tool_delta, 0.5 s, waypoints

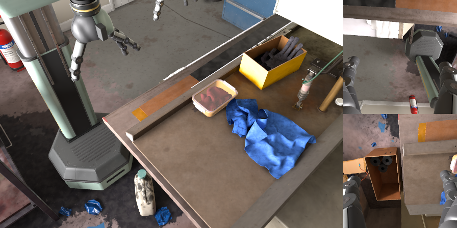R -184 462 537, 0 100 0, 76 0 65, 126, tips 0 -76 145, 23 100 131, 0 74 147, -23 100 131. L -1 546 936, 0 100 0, -76 0 -65, 126, tips 0 76 145, 23 -102 129, 0 -74 147, -23 -102 129. Camera 789, 0 78 62, 100 0 0

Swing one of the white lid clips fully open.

R501500517500500500500t500500500i500502498r500502498 L500500516500500500500t500500500i500500500r500500500
